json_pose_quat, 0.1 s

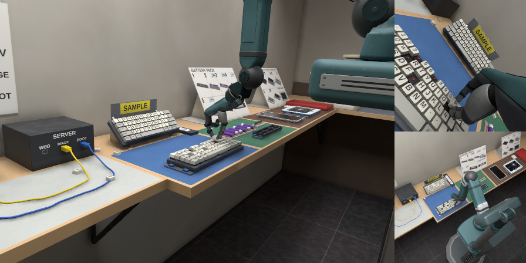R 486 -45 882, 2 -16 -99, 100 9 0, 4, tips 15 33 124, 15 61 125, 6 44 72. Camera -23 775 1138, 56 -79 -25, -80 -59 6
{"arm": {"position": [0.486, -0.045, 0.882], "rotation": [0.062, 0.671, 0.737, -0.055], "gripper": 0.004, "thumb": [0.015, 0.033, 0.124], "index": [0.015, 0.061, 0.125], "middle": [0.006, 0.044, 0.072]}}

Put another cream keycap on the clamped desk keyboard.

{"arm": {"position": [0.486, -0.046, 0.871], "rotation": [0.059, 0.677, 0.732, -0.052], "gripper": 0.002, "thumb": [0.016, 0.034, 0.125], "index": [0.015, 0.060, 0.124], "middle": [0.006, 0.044, 0.071]}}
